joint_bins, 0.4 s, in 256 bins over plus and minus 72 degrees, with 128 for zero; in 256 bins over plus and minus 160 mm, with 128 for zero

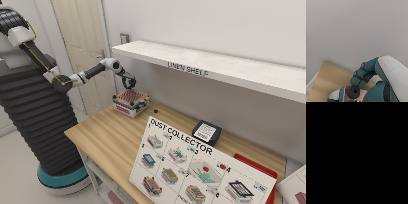R joints 11 20 93 16 -68 6, 504 -359 116, -1 -1 -100, 100 -9 -1, 28, tips 15 26 124, 24 69 125, 6 69 125, -9 40 62, -21 40 56. Torso joints 450. Base. Camera -52 -1222 647, 56 61 -55, 73 -68 -1

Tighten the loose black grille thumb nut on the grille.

136 140 118 174 121 70 48 128 133 127 127 125 127 128 125 127 128 128 128 128 128 129 128 128 128 128
